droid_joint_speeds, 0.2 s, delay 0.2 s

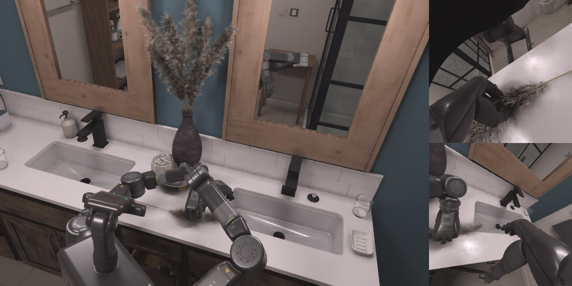R joints 122 12 -85 91 -100 93 -101, 485 36 259, 0 0 -100, 100 0 0, 96, tips 15 -12 123, 21 106 124, 4 106 125, -13 107 122, -28 104 102. L joints 83 31 -74 60 111 -108 -110, 507 204 18, 0 0 -100, 81 59 0, 20, tips 15 -26 124, 21 -61 126, 4 -61 126, -12 -59 122, -28 -61 109. Torso joints 249. Camera -159 -585 1182, 57 57 -58, 73 -68 6

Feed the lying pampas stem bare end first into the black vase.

[0.00, 0.00, 0.00, 0.00, 0.00, 0.00, 0.00, 0.00, 0.000, 0.000, 0.000, 0.000, 0.000, 0.000, 0.000, 0.000, 0.000, 0.000, 0.000, 0.000, 0.000, 0.000, 0.000, 0.09, 0.01, -0.01, 0.03, 0.07, -0.05, 0.06, 0.97, 0.001, -0.009, -0.003, -0.002, 0.013, -0.004, 0.000, 0.007, -0.001, 0.000, 0.000, 0.000, 0.000, 0.006, 0.000, 0.000]
